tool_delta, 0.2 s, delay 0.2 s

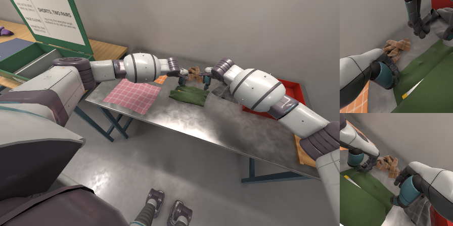R 244 589 609, 0 100 4, 11 -4 99, 40, tips 21 28 153, 29 88 154, 6 88 154. L 90 652 674, 1 100 1, -50 2 -86, 0, tips 23 -54 149, 30 -74 153, 6 -72 153. Base. Head 24 57. Camera 671, 0 84 54, 100 0 0

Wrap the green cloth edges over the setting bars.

R500500500500500500501t500500500m500500500 L500503503499500500500t502477491i499521493m500509497 E500500
